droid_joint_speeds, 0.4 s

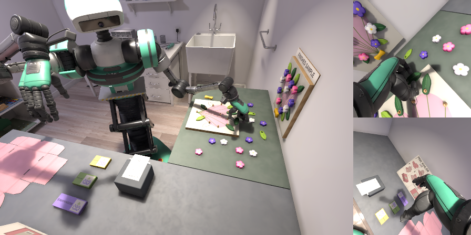R joints 109 40 -72 107 -105 98 -117, 487 -97 390, 0 0 -100, 100 0 0, 96, tips 15 -12 123, 21 106 124, 4 106 125, -13 107 122, -28 104 102. L joints 6 25 41 101 11 -88 17, 371 602 54, -5 -8 -100, -59 -80 9, 12, tips 18 -28 107, 18 -64 109, 7 -44 66, -10 -42 59, -21 -41 53. Torso joints 282. Base. Camera 961 198 667, -75 10 -65, 19 98 -7

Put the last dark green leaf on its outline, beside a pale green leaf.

[0.00, 0.00, 0.00, 0.00, 0.00, 0.00, 0.00, 0.00, 0.000, 0.000, 0.000, 0.000, 0.000, 0.000, 0.000, 0.000, 0.000, 0.000, 0.000, 0.000, 0.000, 0.000, 0.000, -0.41, -0.27, 0.07, 0.68, 0.36, -0.11, -0.38, 1.00, 0.000, -0.005, -0.002, 0.000, 0.005, -0.005, 0.000, -0.003, -0.005, 0.000, 0.000, -0.003, 0.000, -0.003, -0.002, 0.000, 0.000, 0.000, 0.000]
